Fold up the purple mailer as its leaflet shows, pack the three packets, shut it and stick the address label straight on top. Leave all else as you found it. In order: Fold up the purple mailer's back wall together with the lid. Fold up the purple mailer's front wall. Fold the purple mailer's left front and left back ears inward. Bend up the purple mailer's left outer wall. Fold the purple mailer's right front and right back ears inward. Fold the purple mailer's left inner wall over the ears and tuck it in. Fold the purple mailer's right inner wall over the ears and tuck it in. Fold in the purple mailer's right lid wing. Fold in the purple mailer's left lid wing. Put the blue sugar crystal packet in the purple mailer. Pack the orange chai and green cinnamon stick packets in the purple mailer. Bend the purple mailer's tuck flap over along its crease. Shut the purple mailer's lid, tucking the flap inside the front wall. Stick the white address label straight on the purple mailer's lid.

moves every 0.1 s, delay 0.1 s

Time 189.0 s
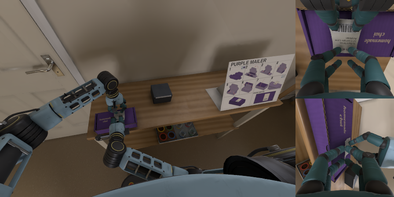C553 R461634317483553583489416552000t518495631i519508631m481506630r481494631e542615247 L457635337500600500402500480014t519515631i519485631m481485631r481515631e408577279 E488553

hold
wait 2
L501507499
hold
Rt500504498i500494497m500496499 Lt499500501i500500501
hold
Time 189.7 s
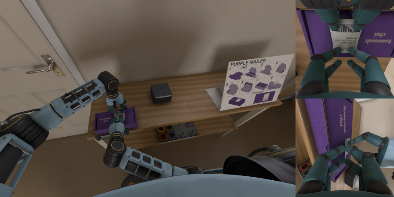C553 R461634318484553583489415552000t518495631i519508631m481507630r481494631e542615248 L457636337500600499402500480014t519515631i519485631m481485631r481515631e408577279 E488553

hold
Rt500498500i500501500m500501500r500499500
Rr500499500 Li500499501
Rr500501500
R501499500t500498500i500501500m500501500
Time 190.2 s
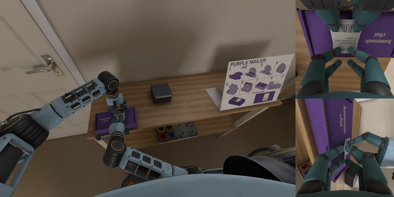C553 R461634318484553583489415552000t518493631i519508631m481507631r481493631e541615248 L457636337500600499402500480014t518515631i519486631m481485631r481515631e408577280 E488553

Ri500501500m500501500
Rm500501500
hold
Li500498501
Lt500499500
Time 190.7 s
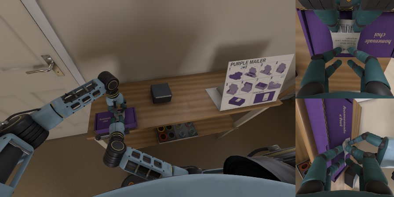C553 R461633318483553583489415552002t518491631i519509631m481509631r481494631e542615248 L457636337500600499402500480014t518515631i519486631m481485631r481515631e408577280 E488553

hold
hold
hold
hold
R501500501
hold
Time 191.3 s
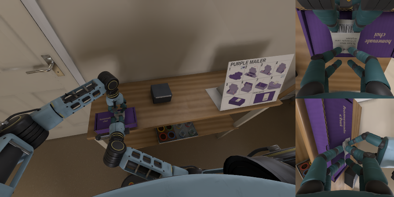C553 R461633318483553583489415552002t518491631i519509631m481509631r481494631e542615248 L457636337500600499402500480014t518515631i519486631m481485631r481515631e408577280 E488553

Lt500499501i500497502
hold
Rt500501500i500501500m500501500r500500499
Rt500502500r500499500
hold
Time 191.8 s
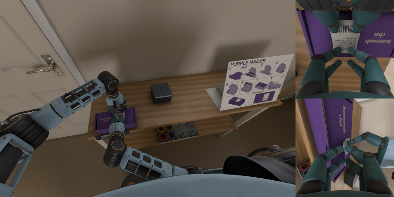C553 R461633318483553583489415552002t518492631i519509631m481509631r481494631e542615248 L457636337500600499402500480014t518515631i519485631m481485631r481515631e408577280 E488553

R501500500t501502500i500504500m500503500
R501500499
Rt501500500 Li500497501
R501499498t500498500
R501499498t499497499r500501500
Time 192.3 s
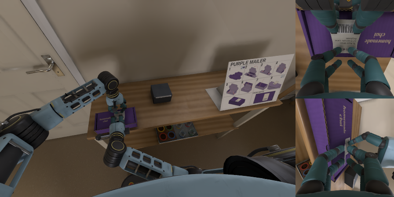C553 R461633318484553583489415552004t519493631i519513631m481512631r481493631e542615248 L457636337500600499402500480014t518515631i519485631m481485631r481515631e408577280 E488553

R502499497t499497499r500502499 Lt501500500
hold
R502499496
hold
R501499495
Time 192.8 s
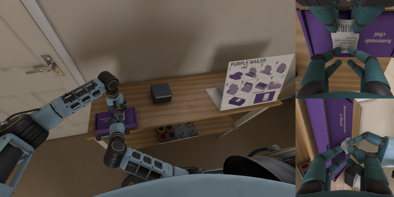C553 R461633317484553583489415552009t518489631i519513631m481512631r481493631e542615248 L457636337500600499402500480014t519515631i519485631m481485631r481515631e408577279 E488553

R501499495
R501499495
Rt501506500 Lt499500500
Rr500504498
R502499497t501503501 Li500496502
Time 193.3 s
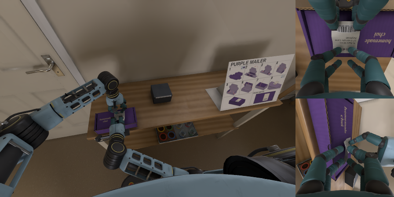C553 R461633316483553583489415552006t518492631i519514631m481512631r481492631e542615247 L457636337500600499402500480014t519515631i519485631m481485631r481515631e408577279 E488553

Rt500499500r500503499
Rm500501500r500499500
Rr500497501 Lt500499501
L500508500
hold
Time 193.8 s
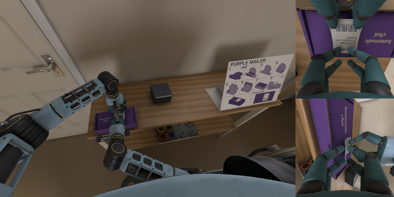C553 R461633316483553583489415552005t519492631i519514631m481513631r481494630e542615247 L457636337500600499402500480013t518515631i519486631m481485631r481515631e408577280 E488553

hold
R502500495
R503499488
R505501479
R506504475 Li500495502
